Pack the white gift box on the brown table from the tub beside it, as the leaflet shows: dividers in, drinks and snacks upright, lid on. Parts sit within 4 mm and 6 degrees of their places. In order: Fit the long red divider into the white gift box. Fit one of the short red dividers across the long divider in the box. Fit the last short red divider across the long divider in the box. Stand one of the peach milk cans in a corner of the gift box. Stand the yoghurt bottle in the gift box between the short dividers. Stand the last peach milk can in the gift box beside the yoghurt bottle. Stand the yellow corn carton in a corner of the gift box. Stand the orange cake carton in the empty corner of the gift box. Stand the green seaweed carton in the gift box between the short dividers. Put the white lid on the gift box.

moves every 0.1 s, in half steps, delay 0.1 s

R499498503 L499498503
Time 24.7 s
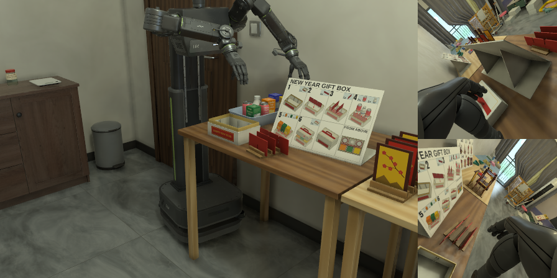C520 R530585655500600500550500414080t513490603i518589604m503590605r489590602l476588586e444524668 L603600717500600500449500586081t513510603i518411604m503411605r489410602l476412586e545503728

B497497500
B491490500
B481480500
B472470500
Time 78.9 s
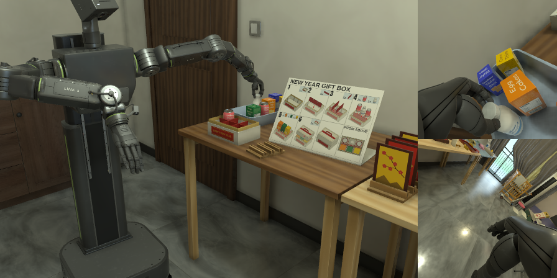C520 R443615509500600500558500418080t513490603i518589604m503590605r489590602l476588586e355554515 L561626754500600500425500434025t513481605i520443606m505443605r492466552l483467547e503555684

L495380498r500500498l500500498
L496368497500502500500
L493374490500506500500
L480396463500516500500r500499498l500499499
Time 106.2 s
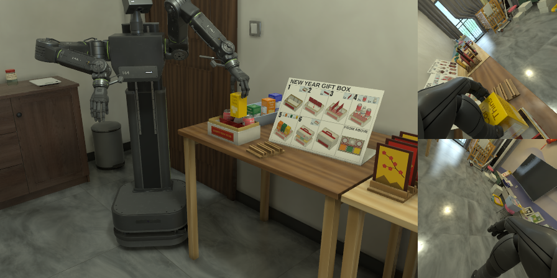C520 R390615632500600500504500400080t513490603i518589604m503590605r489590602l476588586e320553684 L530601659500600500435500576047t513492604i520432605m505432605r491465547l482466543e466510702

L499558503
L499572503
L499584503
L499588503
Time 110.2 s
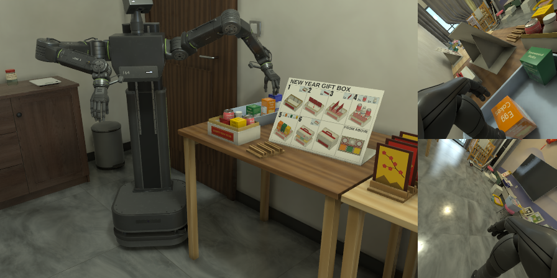C520 R390614632500600500504500400080t513490603i518589604m503590605r489590602l476588586e320554684 L577620746500600500449500586062t513498605i520423605m505424605r492466555l482467550e524531730

hold
hold
hold
hold
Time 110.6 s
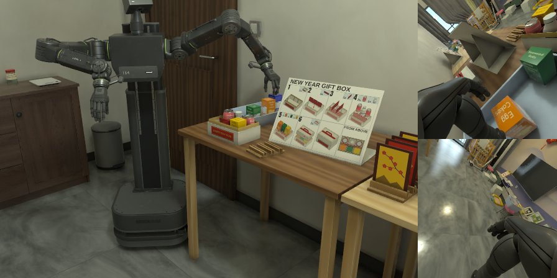C520 R391615632500600500504500400080t513490603i518589604m503590605r489590602l476588586e320554684 L577620746500600501449499586062t513498605i520423605m505424605r492466555l482467550e524531730

L498496501
hold
hold
L498498501
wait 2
L498522501
L498544501
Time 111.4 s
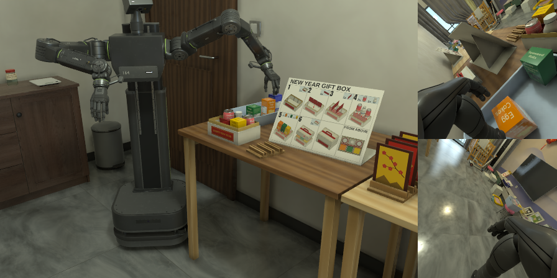C520 R390615632500600500504500400080t513490603i518589604m503590605r489590602l476588586e320554684 L577620746500600501449499586062t513498605i520423605m505424605r492466555l482467550e524531730

L499556503
L499550503t500497500i500502500m500503500
L496534502t500495500i500505500m500505500
L496516502t500495500
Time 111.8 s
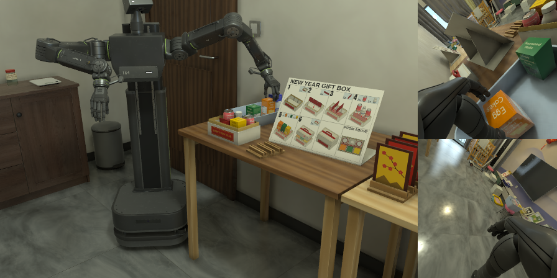C520 R391615632500600500504500400080t513490603i518589604m503590605r489590602l476588586e320554684 L577629746500600501449499586059t513496605i520424605m505425605r492466555l482467550e527535732

L498504501t500495500i500505500m500505500
Lt500496500i500505500m500505500
Lt500496500i500505500m500505500
Lt499500500i499500500m500501500
Lt500495500i500501500m500502499
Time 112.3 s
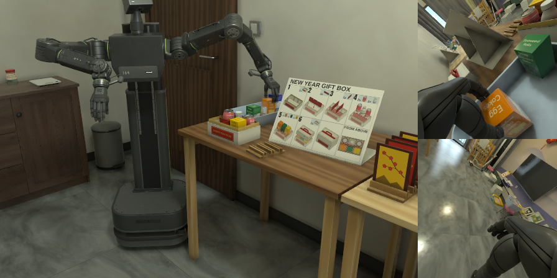C520 R390615632500600500504500400080t513490603i518589604m503590605r489590602l476588586e320554684 L577630745500600501449499586050t513492605i520430605m505430606r492466555l482467550e528536733

Lt500490500i500503500m500504499r500500498l500500498
Lt501488499i500505500m500505499l501500498
Lm500506499r500500497
Li499506499l501499498
Lr500500498
L496494502r500500498l500500498
L497486504
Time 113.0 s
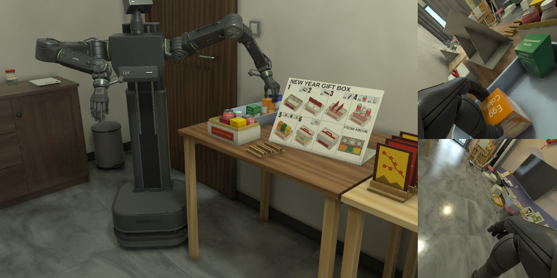C520 R391615632500600500504500400080t513490603i518589604m503590605r489590602l476588586e320554684 L577630745500600501449499586047t513491604i520432605m506431605r492466552l483466547e528536733

L499464503t500489499r500500498l500500498
L496440500498502501500
L484414490498514501500r500500498l500499498e469450486
L468396475498530501500e459424502
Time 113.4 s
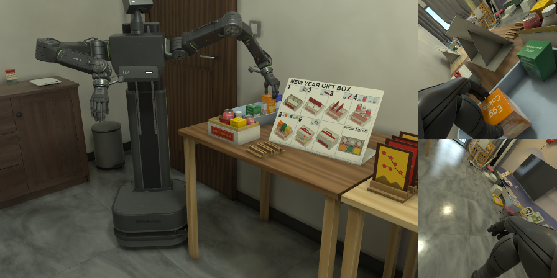C520 R391615632500600500504500400080t513490603i518589604m503590605r489590602l476588586e320554684 L577624745500600500450500586047t513491604i520432605m506431605r492467550l482467545e526534731

L451396457500542500500e446412503
L434404443500548500500r500499499l500499499e436418490
L418418428500550500500e429424485
L408430417498550501500e424428485
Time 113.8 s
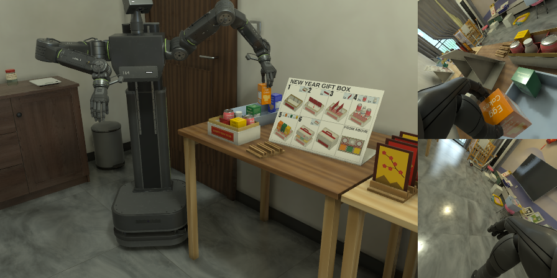C520 R390615632500600500504500400080t513490603i518589604m503590605r489590602l476588586e320554684 L569607737500600500471500596047t512491604i520432605m506431605r492466548l482465543e518520730

L403440411498550501500e422436479
L399448410500550500500r500499499e419448469
L398454409501550502500e419460463
L395462408501550502500e418466466
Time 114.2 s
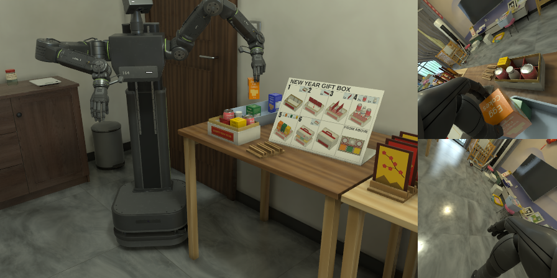C520 R390615632500600500504500400080t513490603i518589604m503590605r489590602l476588586e320554684 L553597722501600500500500600047t512491604i520432605m506431605r492465547l482465543e504509726

L393468404499550503500e425464486
L393474404498550501500e428468492
L394480406498550501500e434476487
L395490408499550503500e445484490
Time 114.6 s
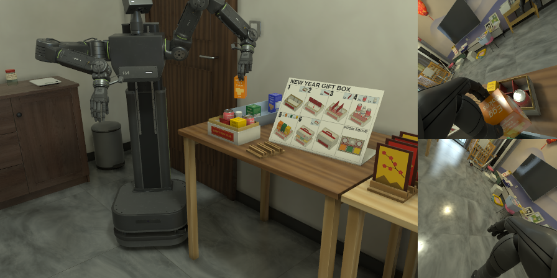C520 R390615632500600500504500400080t513490603i518589604m503590605r489590602l476588586e320554684 L536592705501600500529500596047t512491604i520432605m506431605r492465547l482465543e490502722

L399500410499552503500e460488494
L405510414499552503500e471498489
L415522423498550501500e481508474
L425536434498548501500e491520462
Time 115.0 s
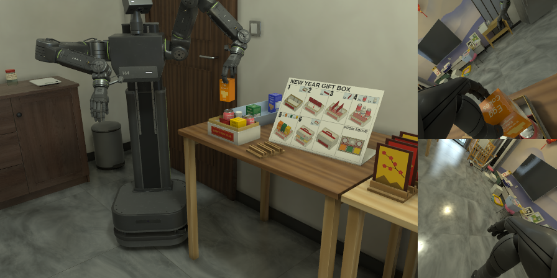C520 R390615632500600500504500400080t513490603i518589604m503590605r489590602l476588586e320554684 L519592690500600501556499583047t512491604i520432605m506431605r492465547l482465543e482500720

L445546453498542501500e506526462
L466548470498534501500e518528467
L483534488498520501500
L494516496
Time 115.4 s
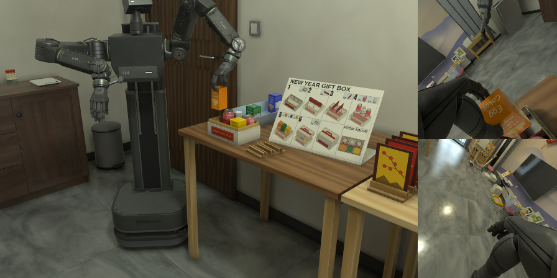C520 R390615632500600500504500400080t513490603i518589604m503590605r489590602l476588586e320554684 L511600681500600500574500567047t512491604i520432605m506431605r492465547l482465543e481503714

hold
hold
hold
L496514502504500498500
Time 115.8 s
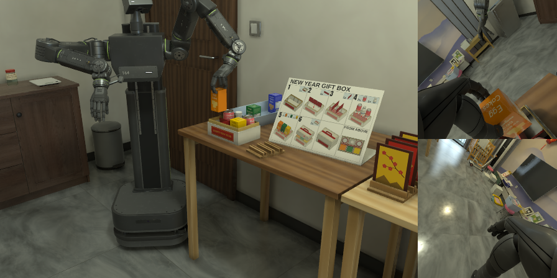C520 R390615632500600500504500400080t513490603i518589604m503590605r489590602l476588586e320553684 L510601681500600500575500566047t512491604i520432605m506431605r492465547l482465543e483505713

L496532502506502499500
L495556504506502499500
L497570504
L499584503
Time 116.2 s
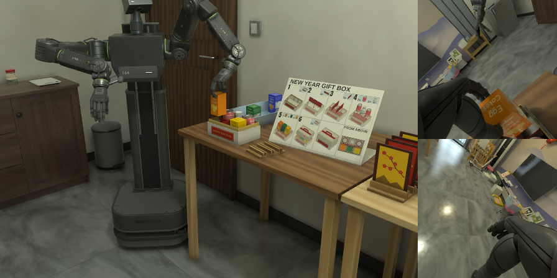C520 R390615632500600500504500400080t513490603i518589604m503590605r489590602l476588586e320553684 L510608681500600503576498565047t512491604i520432605m506431605r492465547l482465543e484507711

L499588503
L499586503
L499578503e543550480
L499560503
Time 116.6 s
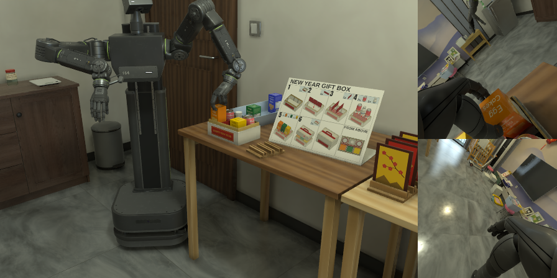C520 R390615632500600500504500400080t513490603i518589604m503590605r489590602l476588586e320553684 L510621681500600503576498565047t512491604i520432605m506431605r492465547l482465543e491516705

L499544503t501492499i500503500m499504499r500499500
L499524503t500497500i500501500m500501500
L499512503t500501500i500499500m500499500r500501500
Lt500501500i500499500r500501500
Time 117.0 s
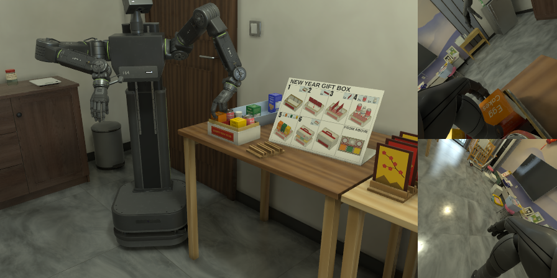C520 R390615632500600500504500400080t513490603i518589604m503590605r489590602l476588586e320553684 L510631681500600503576498565048t512492604i520431605m505431605r492464547l482465543e496522704

Lt500501500i500498500m500498500
Lt500502500i500497500m500497500
L498498501t500503500i500497500m500496500
hold
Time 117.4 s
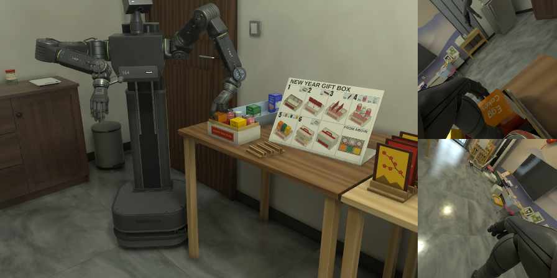C520 R390615632500600500504500400080t513490603i518589604m503590605r489590602l476588586e320553684 L510631681501600503576498565053t512494604i520428605m505428605r492465547l482465543e497522703

L498494501t500501500i500498500r500500501l500500501
L499476503i500499500r500500503
L500454504t500502500i500497500m500498500r499499504l500502504
L510432513i500497500m500497500r500501505l500501503
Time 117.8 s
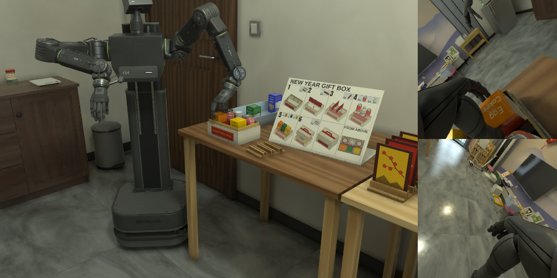C520 R390615632500600500504500400080t513490603i518589604m503590605r489590602l476588586e320553684 L510629681500600503576498565057t512496604i520426605m505426605r492465549l482465544e496521704

L526424523500502500500r500500503l501501504
L553432542498502501500l501501503
L578450558498504501500r500500502
L595472571498504501500
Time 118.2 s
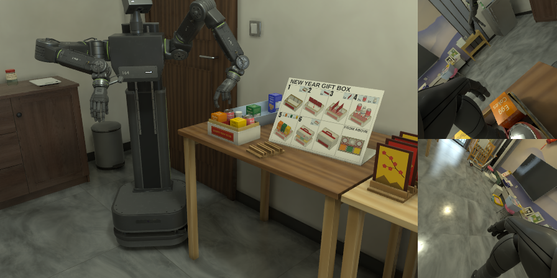C520 R390615632500600500504500400080t513490603i518589604m503590605r489590602l476588586e320553684 L516617685501600502577498564061t512498604i520424605m505424605r492465553l482467549e493514708

L602488576l500500501
L602500576500504500500r500500501e573526539
L602508576499504498500e584528556
L600516577497504499500r500501501e585534564
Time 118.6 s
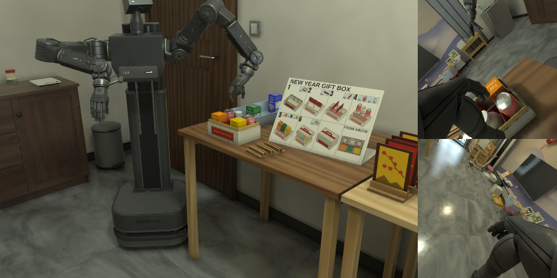C520 R390615632500600500504500400080t513490603i518589604m503590605r489590602l476588586e320553684 L533615698500600501578500563062t512498604i520424605m505423605r492466555l482467550e503516714

L596520574e583538569
L581522564500502500500e566540557
L562520548
L536514530
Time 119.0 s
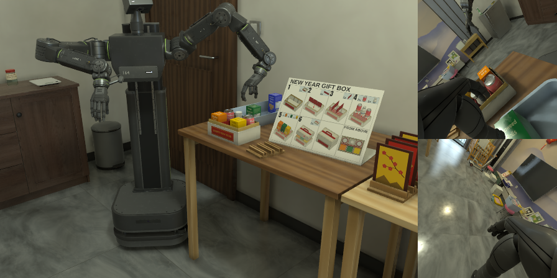C520 R391614632500600500504500400080t513490603i518589604m503590605r489590602l476588586e320553684 L547618709499600500579501561062t512498604i520424605m505423605r492467555l482467550e517522726

L515506513499502498500
hold
hold
hold
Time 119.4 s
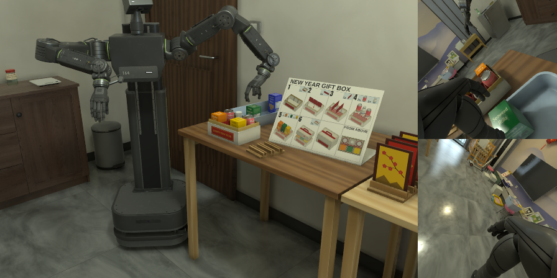C520 R390615632500600500504500400080t513490603i518589604m503590605r489590602l476588586e320554684 L552620713500600500580500560062t512498604i520424605m505423605r492467555l482467550e520525728

L499520503
L499542503
L499554503
L498550501t501497500i500503500m500503500
L496532502t501494500i500506500m500505500
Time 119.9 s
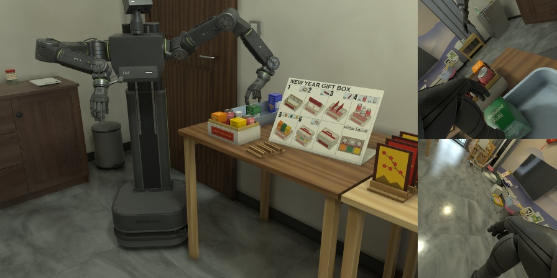C520 R390615632500600500504500400080t513490603i518589604m503590605r489590602l476588586e320554684 L552626713500600500580500560062t512498604i520424605m505423605r492467555l482467550e522529728

L496516502m500505500
Lt500495500i500506500m500505500
Lt500495500i500505500m500505500
Lt499500500i500502500m500505500
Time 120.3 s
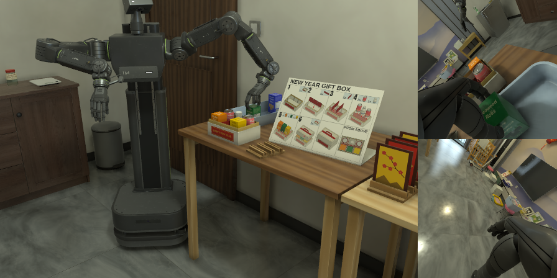C520 R391615632500600500504500400080t513490603i518589604m503590605r489590602l476588586e320554684 L552630713500600500580500560052t513493604i520429605m505428605r492467555l482467550e524532728

Lt500499500m500501500
Lt500494500i500502500m500501500r500500499
Lt501488500i500504500m500503500r500500498l500500498
Lt501488499i500505500m500504499r500500497l501500498
Lt501488499i499506500m500506499
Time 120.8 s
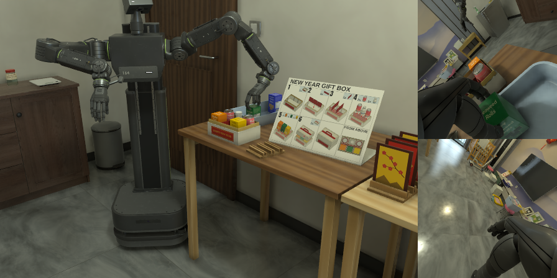C520 R390615632500600500504500400080t513490603i518589604m503590605r489590602l476588586e320554684 L552630713500600500580500560048t513491605i520431605m505431605r492467554l482467549e524532728

Li499507500r500500498l501500498
Lr500500498
L499494503r500500498l500500498
L499488503
L499470503r500500498l500500498
L496448502
